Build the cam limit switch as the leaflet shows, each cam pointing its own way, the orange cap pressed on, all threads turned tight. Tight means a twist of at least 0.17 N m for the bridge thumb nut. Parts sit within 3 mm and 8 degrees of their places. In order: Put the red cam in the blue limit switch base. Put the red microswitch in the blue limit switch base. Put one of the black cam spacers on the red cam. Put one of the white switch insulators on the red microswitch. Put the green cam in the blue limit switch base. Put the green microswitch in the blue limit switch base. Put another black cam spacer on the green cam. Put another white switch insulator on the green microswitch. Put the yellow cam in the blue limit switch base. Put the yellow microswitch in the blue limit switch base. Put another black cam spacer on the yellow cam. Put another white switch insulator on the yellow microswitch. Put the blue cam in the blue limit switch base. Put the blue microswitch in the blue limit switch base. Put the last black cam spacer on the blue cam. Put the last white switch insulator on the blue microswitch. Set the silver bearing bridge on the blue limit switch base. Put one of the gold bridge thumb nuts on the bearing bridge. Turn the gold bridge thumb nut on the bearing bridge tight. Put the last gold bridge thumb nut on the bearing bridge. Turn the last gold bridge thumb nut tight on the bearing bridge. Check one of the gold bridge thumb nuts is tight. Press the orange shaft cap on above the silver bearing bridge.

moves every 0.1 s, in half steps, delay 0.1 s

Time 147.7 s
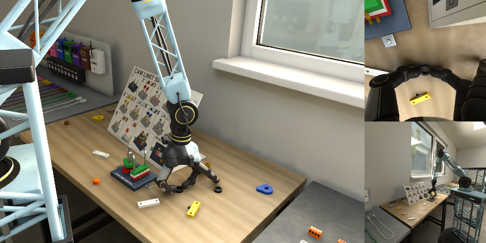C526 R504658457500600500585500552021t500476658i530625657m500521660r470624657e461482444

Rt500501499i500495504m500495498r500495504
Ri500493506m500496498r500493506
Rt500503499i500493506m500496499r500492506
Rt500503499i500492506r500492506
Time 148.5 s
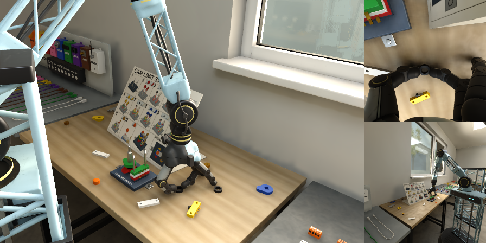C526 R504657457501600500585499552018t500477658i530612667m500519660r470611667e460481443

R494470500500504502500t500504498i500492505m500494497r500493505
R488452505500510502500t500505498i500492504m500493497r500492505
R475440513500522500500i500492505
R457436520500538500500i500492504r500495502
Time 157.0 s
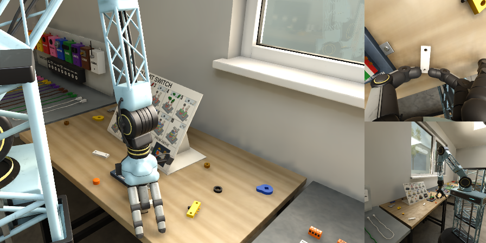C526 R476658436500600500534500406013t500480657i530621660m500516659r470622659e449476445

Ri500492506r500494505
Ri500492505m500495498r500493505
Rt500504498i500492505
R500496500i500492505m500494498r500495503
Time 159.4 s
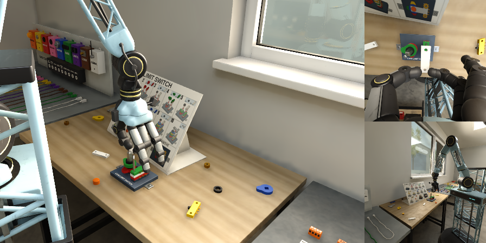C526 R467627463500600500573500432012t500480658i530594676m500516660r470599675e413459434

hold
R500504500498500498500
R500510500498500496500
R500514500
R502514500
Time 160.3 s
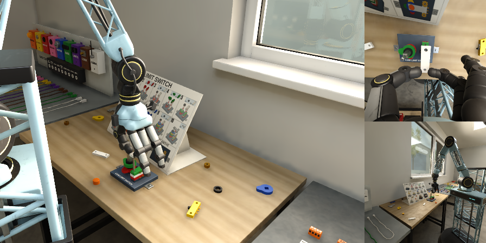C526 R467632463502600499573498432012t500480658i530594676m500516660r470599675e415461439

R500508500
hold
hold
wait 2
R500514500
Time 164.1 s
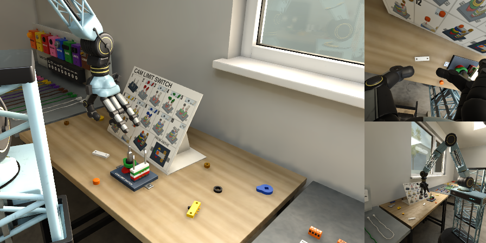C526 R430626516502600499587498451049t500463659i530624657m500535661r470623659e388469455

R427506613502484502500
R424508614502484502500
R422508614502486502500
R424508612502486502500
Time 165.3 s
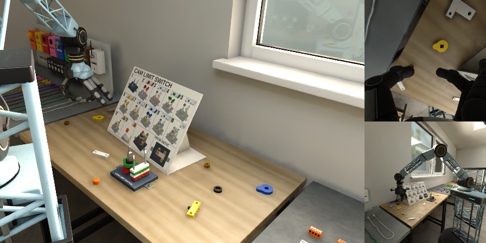C526 R395637581501600499598499482049t500463659i530624657m500535661r470623659e377504489

R569550517
R550534506504498500500
R530518501
hold
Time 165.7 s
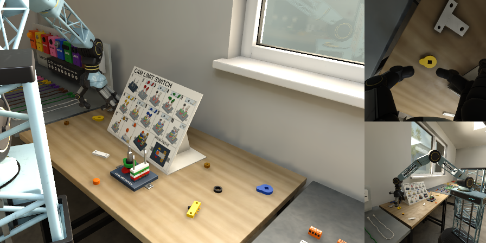C526 R406646585500600499599500486049t500463659i530624657m500535661r470623659e383509494

R504502500500500500500
hold
hold
hold
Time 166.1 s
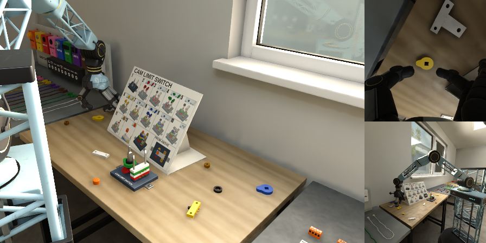C526 R408647585500600500599500486049t500463659i530624657m500535661r470623659e384510494

R500512498
R498526498
R498538498
R498540500
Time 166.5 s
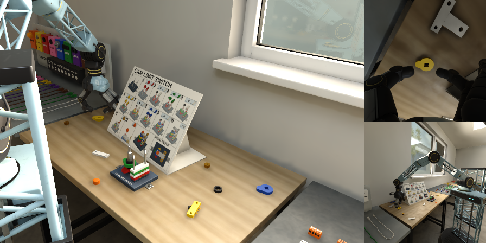C526 R408651585500600500599500486049t500463659i530624657m500535661r470623659e384512496

R500532500
R500524500t500501499m500498499r500502498
R500512500t500505499m500495499
R500506498
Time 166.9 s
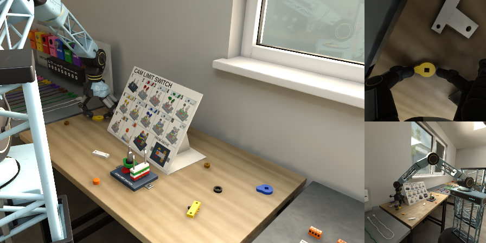C526 R408657585500600500599500486046t500464659i530624657m500534661r470622659e385515497

Rt500499500
Rt500499500i500499501m500496498r500502498
Rt500501499i500496504m500494497r500499500
Ri500494505m500496498r500498502
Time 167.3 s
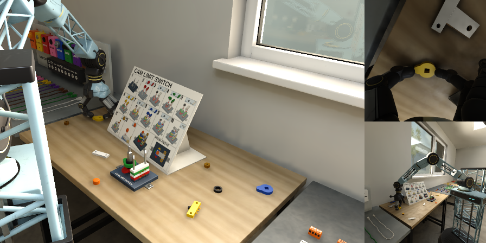C526 R408657585500600500599500486044t500464659i530623658m500531660r470620661e385515497

Rt500503499i500492506m500496499r500498502
Ri500492506m500495499r500498501
Rt500504498i500492506m500494498r500497502
Rt500505498i500492505m500493498r500496503
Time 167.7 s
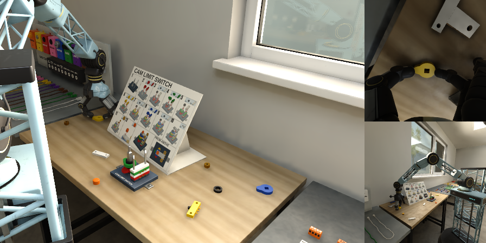C526 R408657585500600500599500486044t500464658i530614666m500531660r470616664e385515497

Ri500492505r500492505
R500494500t500506498i500492505m500492498r500492505
R500484500i500492505m500491497r500492505
R494468496500504500500t500506497i500492505r500492505
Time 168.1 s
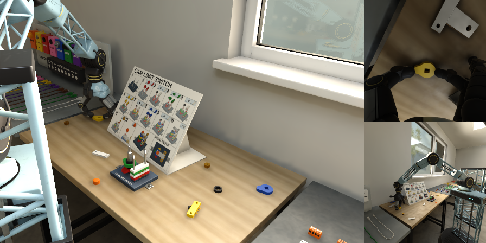C526 R408656585500600500599500486044t500464658i530605671m500531660r470607670e384514497

R485452489500516500500i500492504r500492505
R465446474500536500500
R446448457500562500500i500495502r500496502
R433452439500580500500
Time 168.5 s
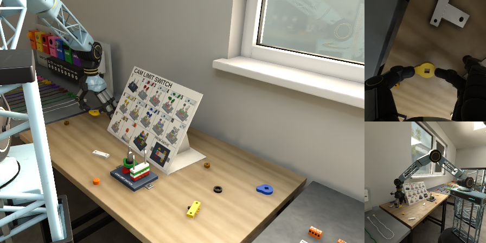C526 R402646580500600500593500463044t500464658i530597675m500531660r470600675e377506491

R434446425500590500500
R458442412498588500500r500498500
R495442402498576500500
R531446397498560500500r500497501
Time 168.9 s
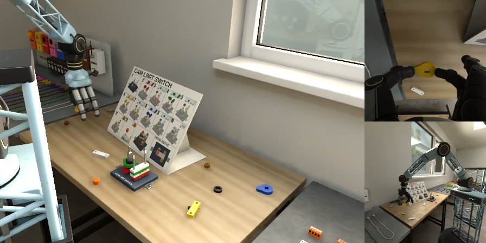C526 R394635563500600501557501418044t500464658i530595676m500531660r470596675e364493477

R555448399498546500500
R567450403498536500500
R575454405498528500500
R579458408498524500500
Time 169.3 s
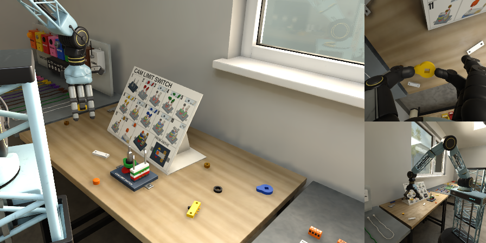C526 R406625544500600501532501405044t500464658i530595676m500531660r470595676e367480464

R583458408496522500500
R582458410496522500500
R582458410498522500500
R582458410498524500500e539456446
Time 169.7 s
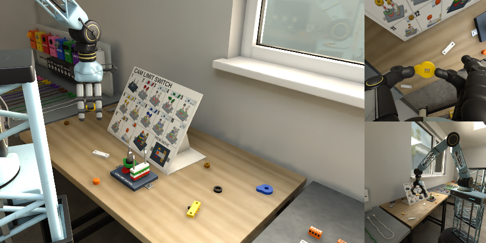C526 R422617526500600501517501401044t500464658i530595676m500531660r470595676e374470454

R582460410498524498500
R583470408498528498500
R581486404498536500500
R579504402498546500500
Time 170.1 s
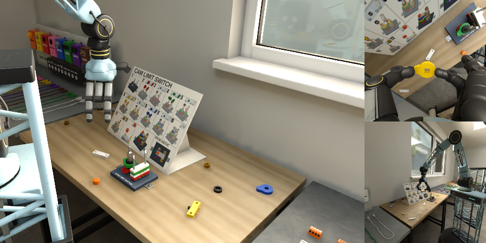C526 R439611508500600501496501400044t500464658i530595676m500531660r470595676e381463444

R577522402498552500500
R573538405498558498500
R567550407498562500500
R560552417498558500500
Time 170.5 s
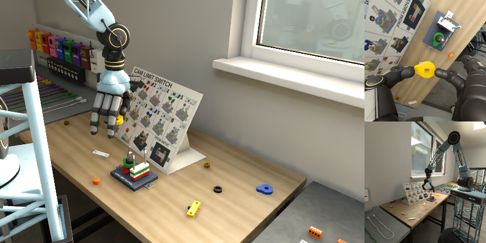C526 R453617489500600501458501409044t500464658i530595676m500531660r470595676e387464446

R550546428498550500500
R537536448498538498500
R522530469498524498500
R511520485498512498500
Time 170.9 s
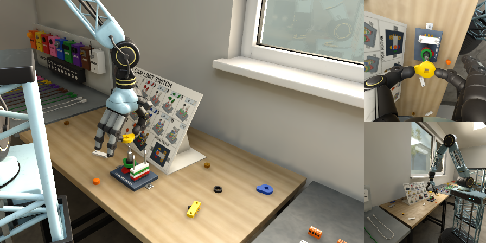C526 R462625478500600500434500425044t500464658i530595676m500531660r470595676e392467453

R504510494
hold
R498500500500498500500
hold
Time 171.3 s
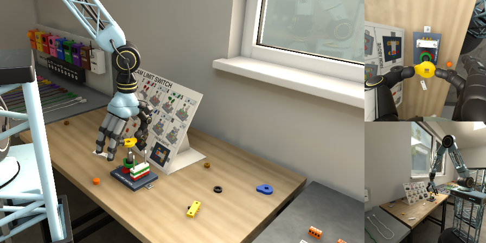C526 R462627477500600500433500426044t500464658i530595676m500531660r470595676e392468454

R500500500
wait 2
R502500502
R504502504498500500500
R504504502
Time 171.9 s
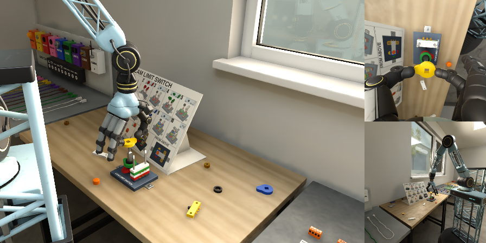C526 R462627477500600500433500426044t500464658i530595676m500531660r470595676e392468454

R502508502
R500512500
R500520500
R500526500
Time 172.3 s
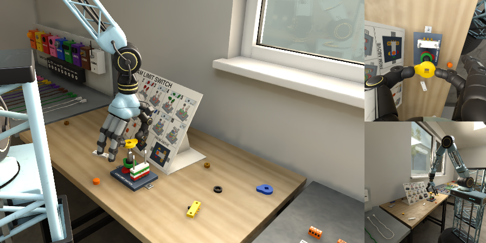C526 R463629477500600499433499425044t500464658i530595676m500531660r470595676e393470457

R500526498
R500526498
R500528500
R500534500
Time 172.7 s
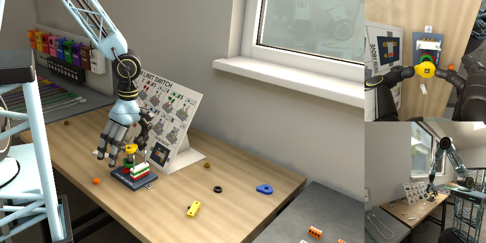C526 R463634477500600499433499426044t500464658i530595676m500531660r470595676e396473461

R500538500
R500534500
R500524500t500504498m500493497
R500510500t500501499m500497499
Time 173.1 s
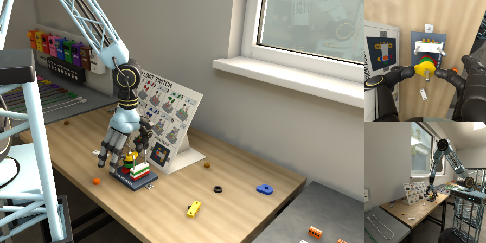C526 R463641477500600499433499426044t500464658i530595676m500532660r470595676e400476465

Rt500500501m500501500
hold
Rt500499501
Rt500498502i500505498m500503500r500505497
